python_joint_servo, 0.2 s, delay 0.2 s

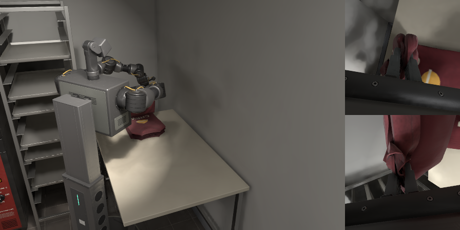R joints 80 -10 -105 70 -15 -28 5, 611 260 246, 54 69 -49, -23 -43 -87, 9. L joints 97 3 -121 53 -52 -7 -75, 784 137 250, 56 8 -82, -52 -74 -42, 10. Torso joints 860. Base. Camera -1002 -1076 1079, 79 44 -43, 49 -87 1
right.servo_j([1.390, -0.176, -1.827, 1.224, -0.259, -0.487, 0.091])
right.gripper.move(0.009)
left.servo_j([1.693, 0.059, -2.116, 0.932, -0.907, -0.121, -1.315])
left.gripper.move(0.010)
torso.move(0.860)
base.move(0.000, 0.000, 0.000)

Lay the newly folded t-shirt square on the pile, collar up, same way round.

right.servo_j([1.345, -0.096, -1.886, 1.360, -0.294, -0.555, 0.116])
right.gripper.move(0.005)
left.servo_j([1.604, 0.018, -2.095, 0.939, -0.877, -0.120, -1.292])
left.gripper.move(0.006)
